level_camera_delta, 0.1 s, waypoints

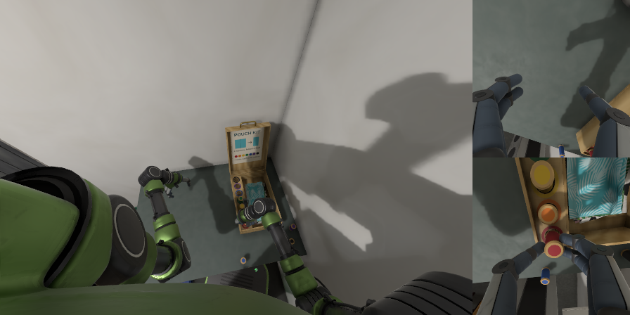R 49 896 215, 0 100 0, 99 0 14, 21, tips 0 -17 145, 12 21 147, -12 21 147. L -315 849 379, 0 100 0, 82 0 57, 89, tips 0 53 146, 12 -53 147, -12 -52 147. Base. Camera 1016, 0 82 58, 100 0 0

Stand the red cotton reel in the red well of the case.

R500505500500500500485t500508497i500494498m500493498 L500499499500502501501t500500500i500500500m500500500 B500500500
